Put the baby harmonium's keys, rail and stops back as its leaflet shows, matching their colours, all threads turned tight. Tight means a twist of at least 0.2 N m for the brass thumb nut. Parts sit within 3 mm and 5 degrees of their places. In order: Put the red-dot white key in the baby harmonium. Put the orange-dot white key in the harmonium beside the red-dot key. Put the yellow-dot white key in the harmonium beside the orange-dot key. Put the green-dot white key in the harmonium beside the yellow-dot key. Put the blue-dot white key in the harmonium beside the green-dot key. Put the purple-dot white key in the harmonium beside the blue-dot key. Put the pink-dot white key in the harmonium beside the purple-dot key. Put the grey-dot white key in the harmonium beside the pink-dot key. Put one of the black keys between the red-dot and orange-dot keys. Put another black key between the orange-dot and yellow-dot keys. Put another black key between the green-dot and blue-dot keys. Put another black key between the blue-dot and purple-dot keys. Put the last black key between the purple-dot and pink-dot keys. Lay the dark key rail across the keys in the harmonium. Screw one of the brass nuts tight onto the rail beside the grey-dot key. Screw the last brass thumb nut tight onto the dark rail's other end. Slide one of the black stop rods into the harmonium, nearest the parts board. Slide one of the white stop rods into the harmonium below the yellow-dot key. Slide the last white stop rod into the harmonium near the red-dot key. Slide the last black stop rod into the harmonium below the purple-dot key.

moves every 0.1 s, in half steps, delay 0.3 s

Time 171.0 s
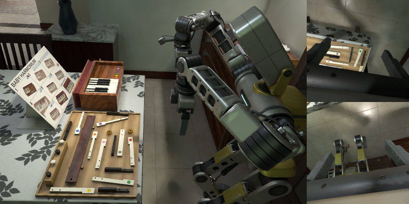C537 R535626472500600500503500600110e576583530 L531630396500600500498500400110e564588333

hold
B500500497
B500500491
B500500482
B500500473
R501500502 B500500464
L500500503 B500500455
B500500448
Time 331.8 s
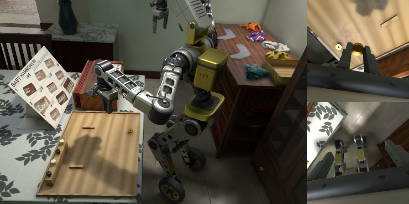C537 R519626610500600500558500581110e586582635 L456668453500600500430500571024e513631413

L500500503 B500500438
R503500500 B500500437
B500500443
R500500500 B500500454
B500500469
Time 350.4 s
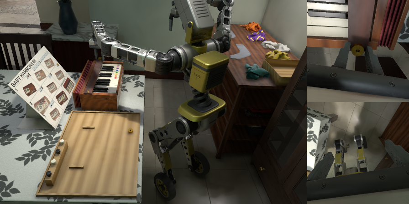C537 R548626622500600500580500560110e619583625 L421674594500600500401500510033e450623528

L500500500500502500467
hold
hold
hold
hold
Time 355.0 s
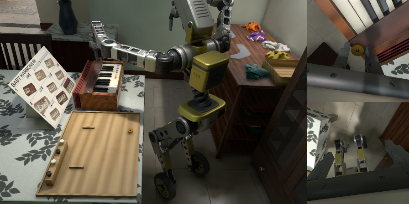C537 R548626622500600500580500560110e619583625 L422675594500600500427500432033e450625528

L500500500500390500500
L500500500500390500500
L500500500500390500500
L500500500500390500500
L500500500500390500500
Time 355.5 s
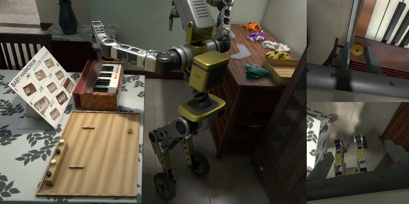C537 R548626622500600500580500560110e619583625 L421675594500600500514500401033e450624528

L500500500500388500500
L500500500500388500500
L501500502500390500500
L501500502501390502500
L500500500501390502500e499490498
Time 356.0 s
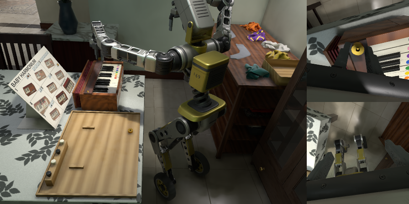C537 R548626622500600500580500560110e619583625 L421675594500600500593500464033e450624528

L499500498500390500500
L500500500500390500500
L501500502500390500500
L500500500500390500500
L500500500500390500500
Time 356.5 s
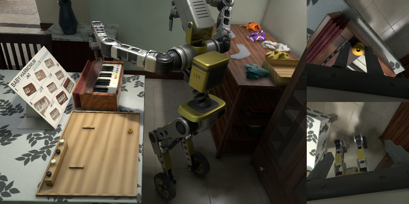C537 R548626622500600500580500560110e619583624 L421675594500600500577500563033e450623528

L500500500500390500500
L500500500500390500500
L500500500500388500500
L500500500500388500500
L500500500501390502500
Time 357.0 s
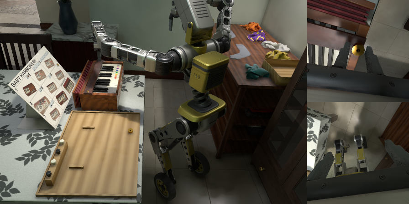C537 R548626622500600500580500560110e619583624 L422675594500600500483500599033e450623528

L500500500500390500500
L500500500500398500500
L500500500500436500500
hold
hold
